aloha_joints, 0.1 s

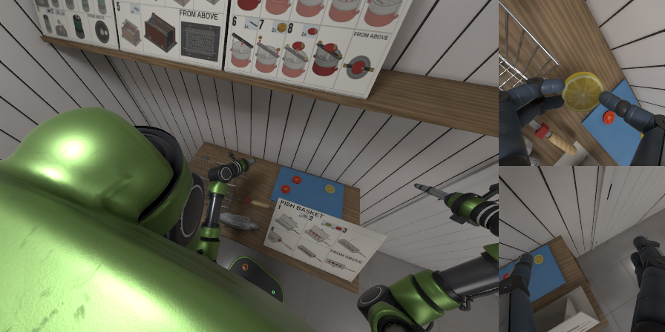R joints 21 23 122 49 -104 94, 626 -321 1332, 66 -11 -74, -17 -99 0, 126, tips 0 -75 146, 12 74 147, -12 74 147. L joints 30 -19 126 42 -55 111, 465 362 1103, 48 21 -85, 83 -43 36, 39, tips 0 29 129, 12 -27 130, -12 -28 131. Torso joints 827. Base. Camera 90 43 1822, 46 35 -82, 60 -80 0
[0.522, -0.336, 2.207, 0.729, -0.967, 1.933, 0.31, 0.000, 0.029, 0.129, 0.012, -0.027, 0.130, -0.012, -0.028, 0.131, 0.359, 0.407, 2.124, 0.850, -1.819, 1.640, 1.00, 0.000, -0.075, 0.146, 0.012, 0.074, 0.147, -0.012, 0.074, 0.147, 0.827, 0.000, 0.000, 0.000]

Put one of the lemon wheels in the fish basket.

[0.826, -0.357, 2.236, 0.909, -1.224, 1.691, 0.20, 0.000, 0.021, 0.126, 0.012, -0.023, 0.129, -0.012, -0.022, 0.129, 0.358, 0.407, 2.124, 0.849, -1.818, 1.640, 1.00, 0.000, -0.075, 0.146, 0.012, 0.074, 0.147, -0.012, 0.074, 0.147, 0.827, 0.000, 0.000, 0.000]
